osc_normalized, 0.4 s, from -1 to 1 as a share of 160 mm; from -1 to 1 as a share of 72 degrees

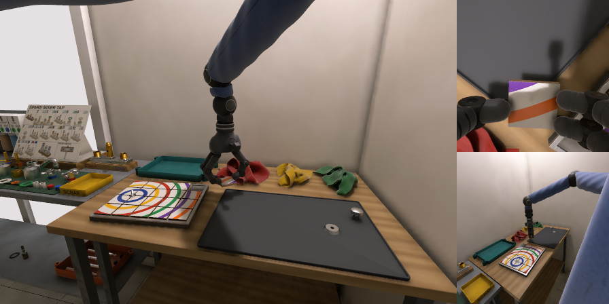R 791 -173 71, 0 0 -100, -85 52 0, 46, tips 0 -35 159, 15 33 160, -15 33 160. Base. Camera 225 -571 390, 79 54 -29, 56 -83 -1

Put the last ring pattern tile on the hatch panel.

[-0.051, 0.216, -0.001, 0.000, 0.000, -0.503, 0.59, 0.000, 0.000, 0.000, 0.000, 0.000, 0.000, 0.000, 0.000, 0.000, 0.000, 0.000, 0.000]
